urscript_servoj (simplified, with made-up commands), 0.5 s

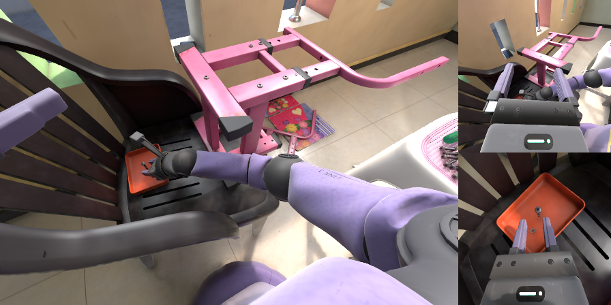R joints 64 12 -69 67 -146 26 11, 535 67 432, 55 57 -61, 72 -70 0, 26. L joints 54 42 2 146 -106 63 1, 405 74 811, 61 -79 -8, -78 -59 -21, 68. Torso joints 7. Camera 215 -30 904, 47 -24 -85, -45 -89 1
right: servoj([1.1159, 0.2032, -1.1957, 1.1609, -2.5500, 0.4520, 0.1851])
right: rq_move(156)
left: servoj([0.9371, 0.7290, 0.0383, 2.5522, -1.8460, 1.1004, 0.0200])
left: rq_move(0)
set_torso([0.007])

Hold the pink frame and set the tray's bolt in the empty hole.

right: servoj([1.2106, 0.1086, -1.2876, 0.9216, -2.3281, 0.2898, 0.0463])
right: rq_move(171)
left: servoj([0.9377, 0.7293, 0.0383, 2.5596, -1.8470, 1.1012, 0.0215])
